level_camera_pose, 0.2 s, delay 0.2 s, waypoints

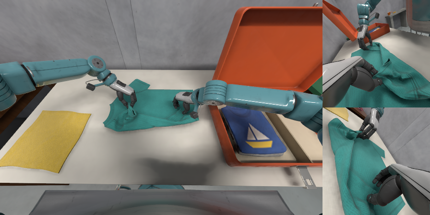R 97 455 315, -1 100 0, -63 0 78, 34, tips 15 22 125, 22 71 126, 4 72 126. L -167 446 327, 0 95 -30, -100 -3 -8, 0, tips 17 -44 123, 21 -58 126, 4 -51 123. Base. Head 0 54. Camera 491, 0 81 58, 100 0 0
R524614329499600500437500578034t500500500i500500500m500500500 L458611332500595470400497492000t500500500i500500500m500500500 B500500500 E500500

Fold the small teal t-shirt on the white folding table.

R524618329500600500437500578034t500499500 Lt504464478i497528485m501509495 E499500
